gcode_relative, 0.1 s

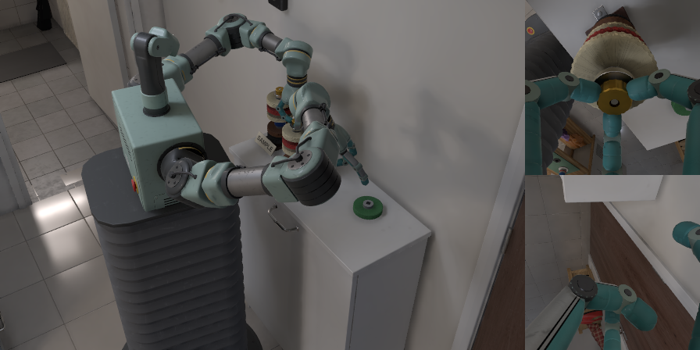R 433 -259 320, 41 -11 -91, 88 -22 42, 92, tips 0 28 99, 58 33 147, -58 33 147. L 467 124 208, 0 0 -100, 99 16 0, 24, tips 0 22 132, 16 -11 132, -16 -10 131. Base. Camera -183 -1300 1307, 27 72 -64, 93 -37 -2

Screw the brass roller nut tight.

T1 G91 G1 X0.0 Y0.0 Z0.0 A0.0 B0.0 C0.0 S91.3
T2 G91 G1 X-0.1 Y0.5 Z0.0 A0.0 B0.0 C-11.1 S9.8
